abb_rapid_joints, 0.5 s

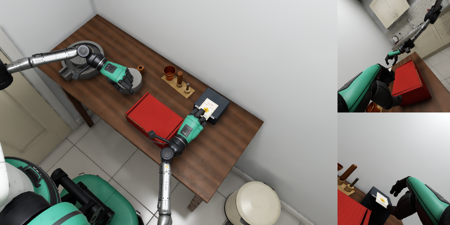R joints 33 48 -46 99 -37 -37 90, 646 -234 938, 77 -2 -64, 64 2 77, 29, tips 15 25 125, 23 69 125, 7 69 125, -10 40 66, -21 39 60. L joints 71 45 -71 85 126 -50 -63, 542 58 973, 7 -42 -90, -16 89 -43, 29, tips 15 -16 125, 15 -77 125, 6 -44 74, -10 -41 66, -21 -39 60. Torso joints 275. Base. Camera 227 -416 1882, 34 27 -90, 62 -78 0
T_ROB_R: MoveAbsJ [33.2,48.2,-46.3,99.3,-37.2,-36.6,90.3], vmax, fine, tool0;
T_ROB_R: g_MoveTo 28.6;
T_ROB_R: Set_thumb [14.8,25.0,124.6];
T_ROB_R: Set_index [23.4,68.6,125.1];
T_ROB_R: Set_middle [6.8,68.7,125.5];
T_ROB_R: Set_ring [-9.8,40.2,66.0];
T_ROB_R: Set_little [-21.4,39.2,59.9];
T_ROB_L: MoveAbsJ [71.2,45.1,-70.6,84.6,125.8,-50.5,-63.3], vmax, fine, tool0;
T_ROB_L: g_MoveTo 28.8;
T_ROB_L: Set_thumb [15.4,-16.4,124.6];
T_ROB_L: Set_index [15.3,-76.8,125.1];
T_ROB_L: Set_middle [6.3,-43.6,74.2];
T_ROB_L: Set_ring [-9.7,-40.7,65.5];
T_ROB_L: Set_little [-21.1,-39.0,59.6];
Set_torso [275.0];
Set_base [0.0,0.0,0.0];

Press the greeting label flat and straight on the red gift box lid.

T_ROB_R: MoveAbsJ [34.4,42.8,-46.1,91.0,-42.3,-32.8,92.9], vmax, fine, tool0;
T_ROB_R: g_MoveTo 28.8;
T_ROB_R: Set_thumb [15.0,24.8,123.7];
T_ROB_R: Set_index [23.4,69.0,125.1];
T_ROB_R: Set_middle [6.8,68.6,125.5];
T_ROB_R: Set_ring [-9.9,40.2,66.0];
T_ROB_R: Set_little [-21.2,39.2,60.0];
T_ROB_L: MoveAbsJ [71.3,45.1,-70.6,84.6,125.7,-50.4,-63.1], vmax, fine, tool0;
T_ROB_L: g_MoveTo 29.0;
T_ROB_L: Set_thumb [15.5,-16.3,124.6];
T_ROB_L: Set_index [15.3,-77.0,125.1];
T_ROB_L: Set_middle [6.3,-43.7,73.6];
T_ROB_L: Set_little [-20.6,-39.0,58.9];
